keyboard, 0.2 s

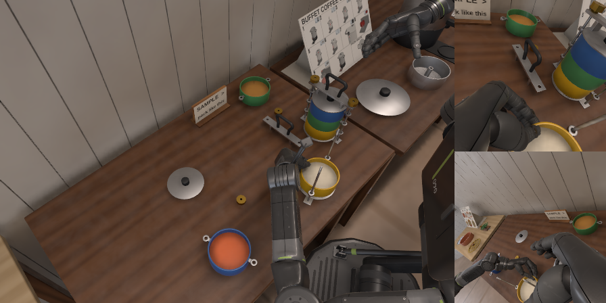R 406 525 691, -35 39 -85, -87 19 45, 96, tips 15 -12 123, 21 106 124, 4 106 125, -13 107 122, -28 104 102. L 225 829 561, 73 64 25, 50 -25 -83, 0, tips 16 -39 124, 19 -51 125, 5 -53 125, -13 -51 121, -28 -49 109. Base. Camera 883, -1 81 59, 100 1 0

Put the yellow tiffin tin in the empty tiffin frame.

L> d1 f5
